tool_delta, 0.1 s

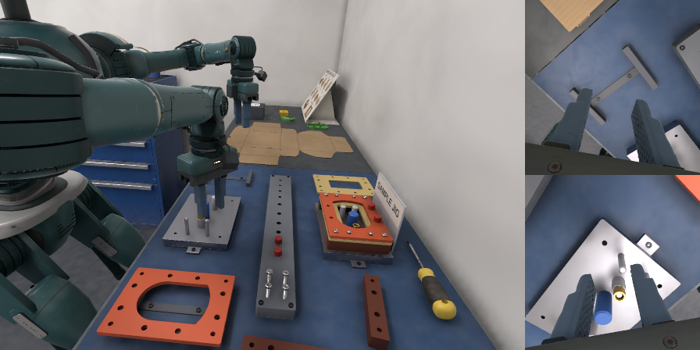R -94 310 487, 0 100 -1, -67 0 -75, 35. L -54 224 843, 0 100 0, 55 0 -83, 40. Base. Camera 1202, 2 43 90, 100 -4 0

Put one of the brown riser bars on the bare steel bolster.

R549522499500500487503 L500500500 B500500500
